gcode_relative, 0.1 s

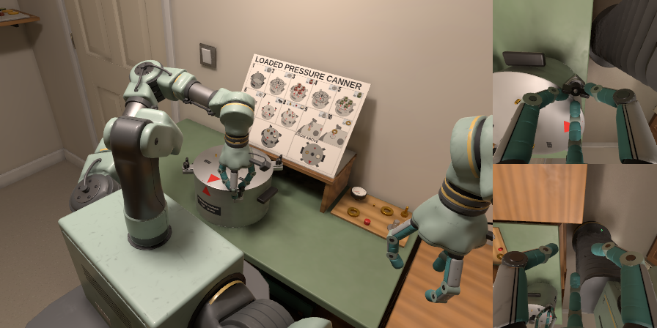R 294 -355 327, 0 0 -100, -93 36 0, 59, tips 0 -38 146, 32 19 146, -32 19 146. L 375 135 173, 0 -1 -100, -81 -59 0, 25, tips 0 26 147, 11 -13 144, -16 -9 145. Base. Camera -167 -366 771, 62 54 -57, 67 -74 4

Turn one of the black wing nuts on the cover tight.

T1 G91 G1 X0.0 Y0.0 Z0.0 A0.0 B0.0 C0.0 S59.1
T2 G91 G1 X0.6 Y-1.0 Z0.4 A-0.1 B0.0 C2.4 S9.5
